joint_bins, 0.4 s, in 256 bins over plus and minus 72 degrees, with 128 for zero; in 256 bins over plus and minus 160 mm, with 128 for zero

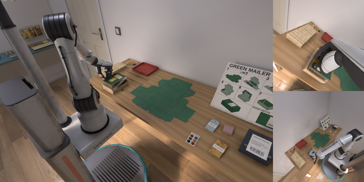R joints -54 -1 134 -66 39 84, 406 321 111, 0 1 -100, 100 5 0, 18, tips 17 47 176, 34 86 178, 9 86 178, -14 61 79, -31 60 72. Torso joints 477. Base. Camera -175 -634 749, 55 58 -60, 67 -74 -10

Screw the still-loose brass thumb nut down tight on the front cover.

128 128 128 128 128 128 71 132 119 128 128 135 128 128 133 128 128 125 137 128 125 135 128 128 128 128
